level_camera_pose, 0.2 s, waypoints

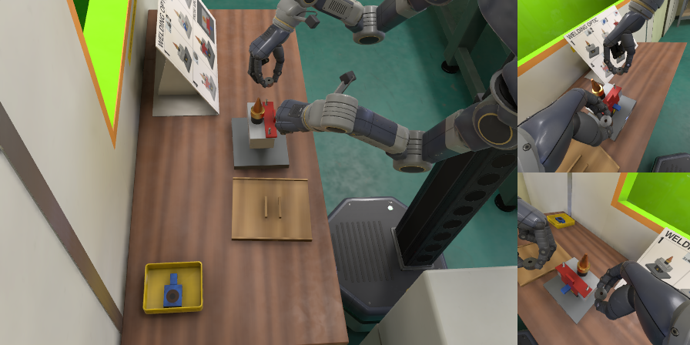R 76 925 920, 13 95 -28, -91 0 -41, 17, tips 15 30 124, 24 63 125, 6 62 125, -10 43 56, -22 41 51. L 143 926 769, 16 95 27, 86 0 -50, 16, tips 15 -31 124, 24 -62 126, 6 -62 125, -10 -42 56, -22 -42 51. Base. Camera 1093, 4 83 56, 100 -5 0
R519731480513595472409500459017t500500500i500500500m500500500r500500500l500500500 L536732442516595527586500450016t500500500i500500500m500500500r500500500l500500500 B500500500

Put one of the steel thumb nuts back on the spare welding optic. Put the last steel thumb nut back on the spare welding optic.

R519732475510595470405500470002t502509498i499494499m500496499r500501499l501499501 L531731443511595529593501463002t501486496i498508498m500507497
